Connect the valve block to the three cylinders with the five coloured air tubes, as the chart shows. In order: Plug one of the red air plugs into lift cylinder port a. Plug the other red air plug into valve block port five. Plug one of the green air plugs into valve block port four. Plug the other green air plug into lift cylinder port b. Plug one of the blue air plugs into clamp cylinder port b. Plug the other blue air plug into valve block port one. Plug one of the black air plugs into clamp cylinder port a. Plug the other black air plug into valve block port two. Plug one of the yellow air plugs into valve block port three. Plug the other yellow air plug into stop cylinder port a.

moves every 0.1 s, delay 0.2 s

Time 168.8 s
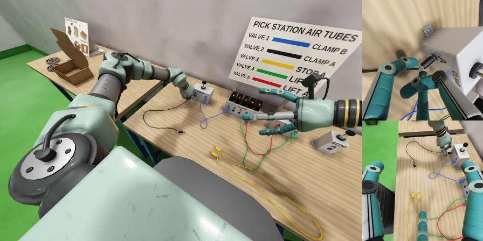C552 R560567314436558550577540551142t500418647i571541647m429541647e625580240 L515634409539585534538451578022t500472602i513493646m487493646e440552352 E533552

Li490505495m512505496
Li486506493m513504495
Lt500500498
hold
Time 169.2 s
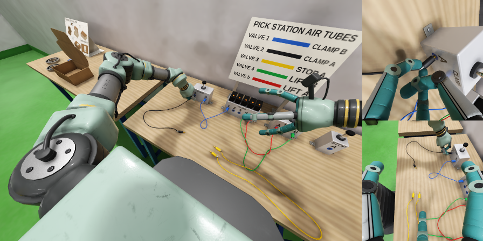C552 R560567314436558550577540551142t500418647i571541647m429541647e625580240 L515634408539585534538451578017t500472602i510496646m491496646e440552352 E533552

hold
L503498502i487505494
L505497504
L507496507
L508495509
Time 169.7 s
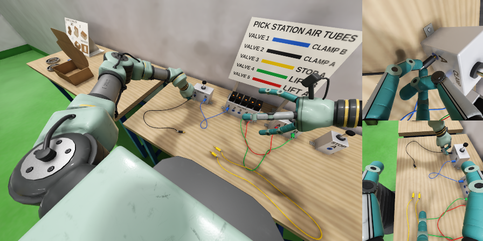C552 R560567314436558550577540551142t500418647i571541647m429541647e625580240 L515634408539586534538451579016t500472600i509496646m491496647e440552352 E533552

L508496510t500500502i487507493m512506494
L508496511502500501500i488509493m512508493
L509496509506500506500i487510493m512508494
L510496508510500512500t500500498m512509493
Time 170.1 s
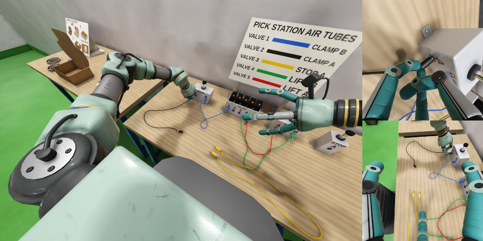C552 R560567315436558551577539551142t500418647i571541647m429541647e626580241 L517634411538586534538452579020t500472602i508491647m490490648e443553354 E533552

L511497507513500517500
L510497506513500517500
L508497507507500507500e520494501
L505497508499500494500e499503500
